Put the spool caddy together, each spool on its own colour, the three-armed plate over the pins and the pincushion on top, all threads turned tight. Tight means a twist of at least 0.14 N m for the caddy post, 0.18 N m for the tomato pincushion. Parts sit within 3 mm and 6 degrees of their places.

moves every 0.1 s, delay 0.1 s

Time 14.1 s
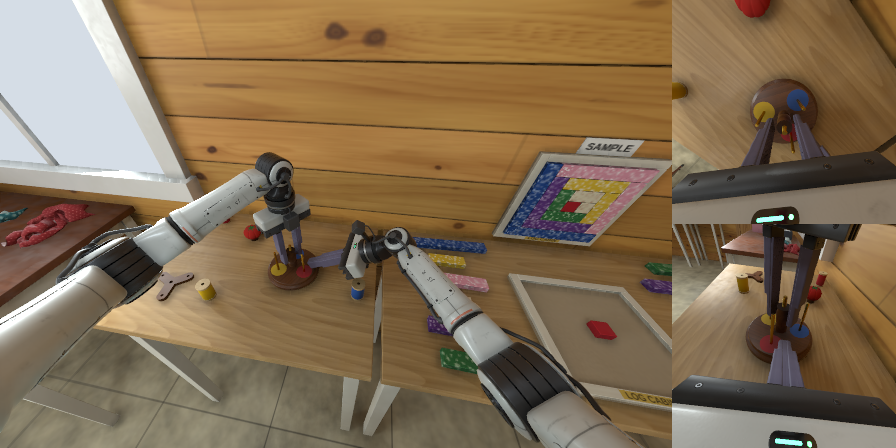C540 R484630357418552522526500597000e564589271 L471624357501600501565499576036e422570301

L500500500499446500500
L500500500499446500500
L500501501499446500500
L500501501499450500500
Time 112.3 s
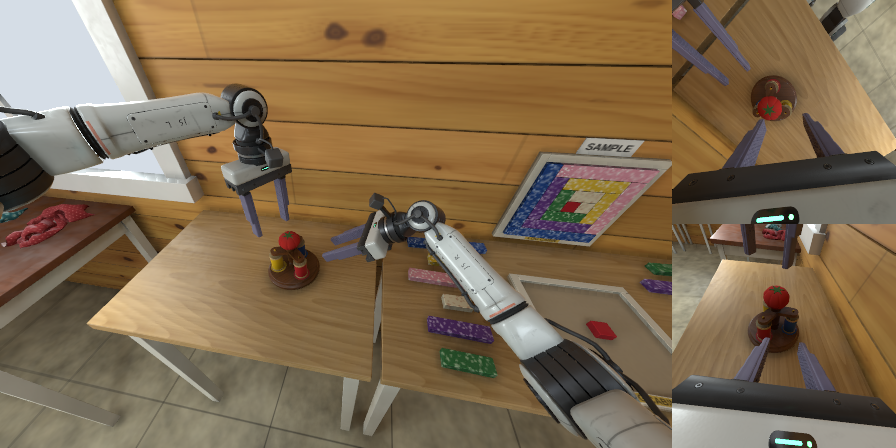C540 R499614356426562526533500595062e578586271 L461592354500600500434500425069e410527302

R506494499 L473496490
R502498499500500500500 L483497494
L493499498
L498500499
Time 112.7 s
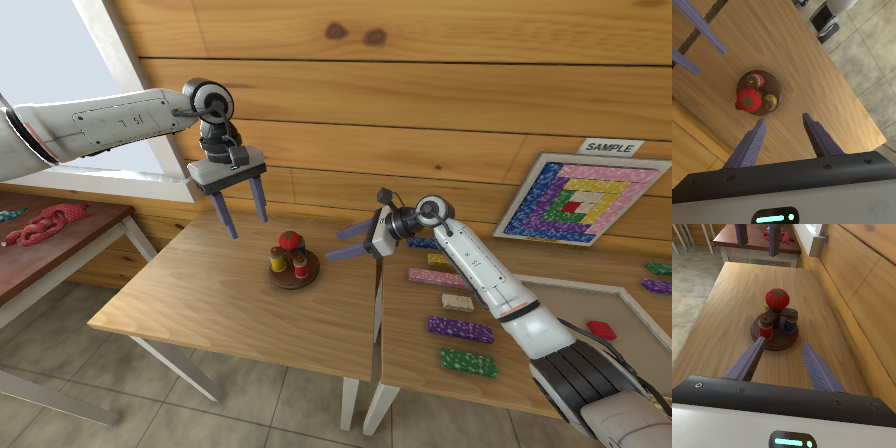C540 R501611355425562525532500595070e581586271 L451590350500600500434500425069e400527295

hold
hold
hold
hold
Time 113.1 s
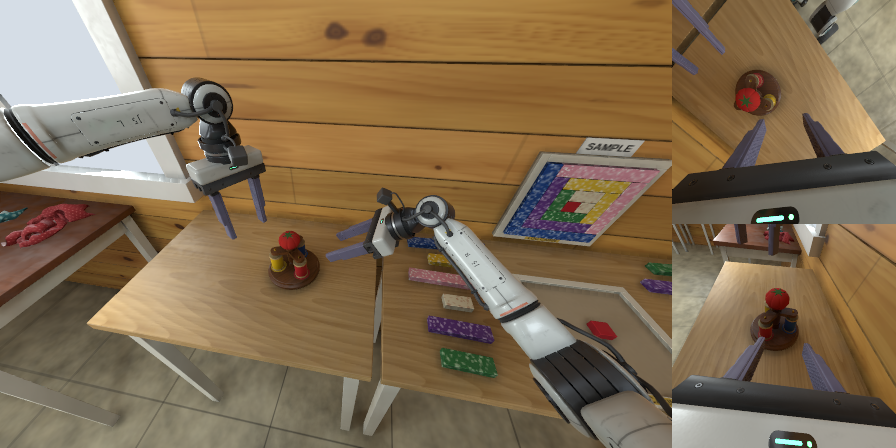C540 R501612355425562525532500595070e581586270 L451590350500600500434500425069e399527295

hold
hold
hold
hold
